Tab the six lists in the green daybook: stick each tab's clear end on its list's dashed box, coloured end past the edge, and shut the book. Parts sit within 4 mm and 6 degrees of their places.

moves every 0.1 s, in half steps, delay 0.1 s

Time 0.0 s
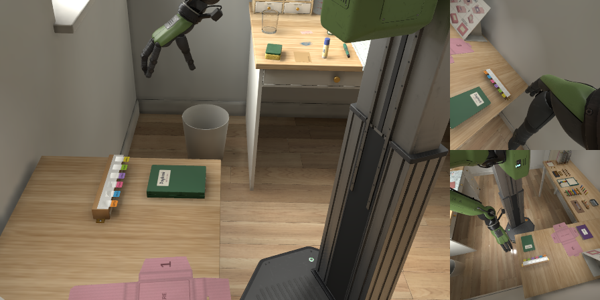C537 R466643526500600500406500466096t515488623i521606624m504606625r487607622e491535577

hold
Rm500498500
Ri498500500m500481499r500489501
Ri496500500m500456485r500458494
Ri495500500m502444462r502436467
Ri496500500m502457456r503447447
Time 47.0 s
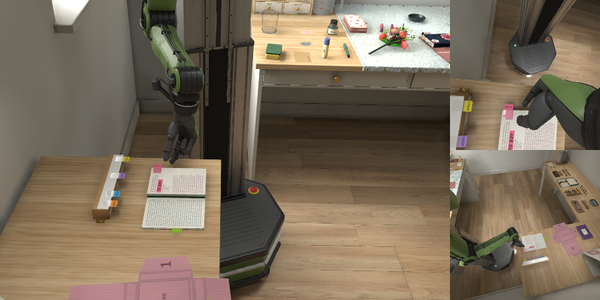C537 R466697502464569437534572560012t515527624i516566626m506544575r490540566e454633581

hold
hold
hold
hold
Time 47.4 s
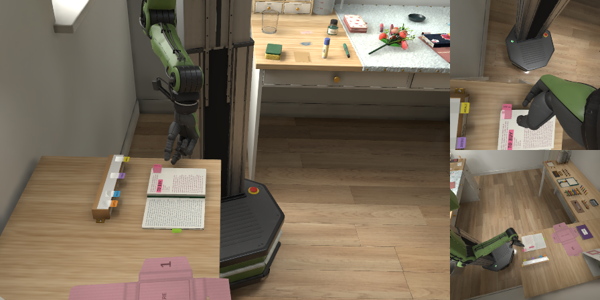C537 R467697502464568435537574557012t515527624i516566626m506544575r490540566e453633582

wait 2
R503508494
R504516486500502500500
R504514482
R501506486
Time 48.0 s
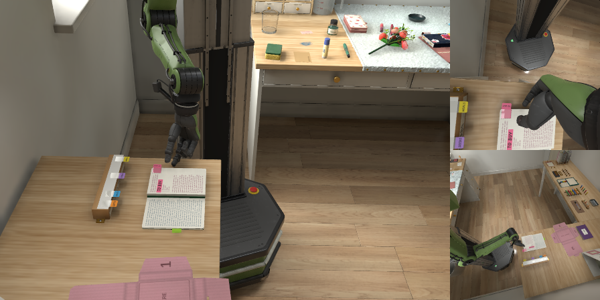C537 R467699500464568436537574557012t515527624i516566626m506544575r490540566e454633581

R501498490
R500496496
R501494497i499499499
R501490497
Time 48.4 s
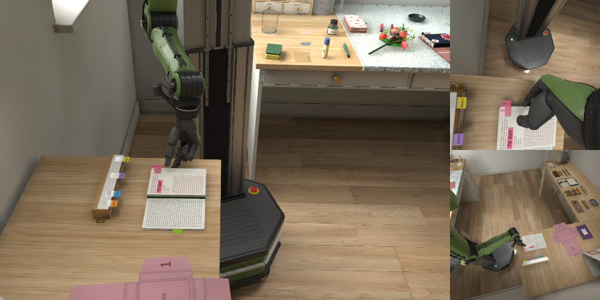C537 R467699498464568436537574557012t515527624i516566626m506544575r490540566e455633578

R501484497498500501500
R500478496
R500472496
R501466493
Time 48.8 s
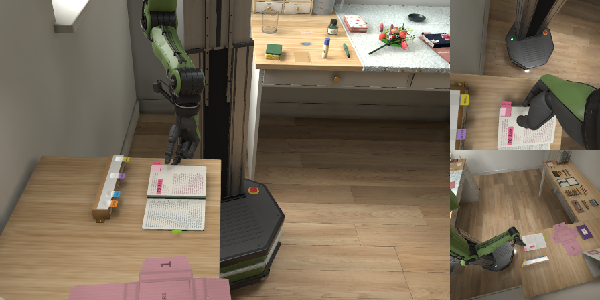C537 R468696498464567435537574556012t515527624i515565625m506544575r490540566e454633579

R500462488499500503500
R499458482499498503500
R499454473497496504500
R500452468495494503500
